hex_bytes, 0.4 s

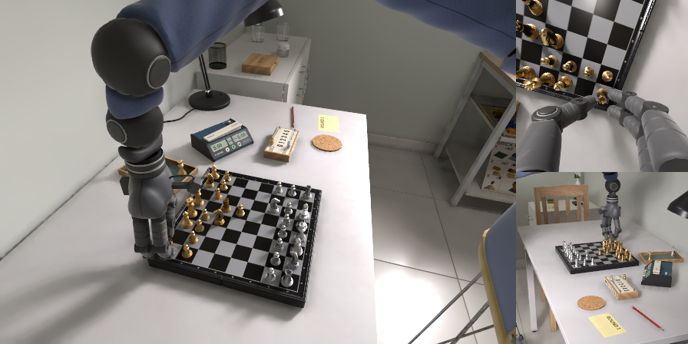R -167 477 382, 0 100 0, -2 0 -100, 20, tips 0 -22 177, 15 20 179, -15 21 178. Camera 532, 2 62 79, 100 -4 0

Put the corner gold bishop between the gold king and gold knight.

8187BA6C57FB802863DE28008008008008007F3800800800
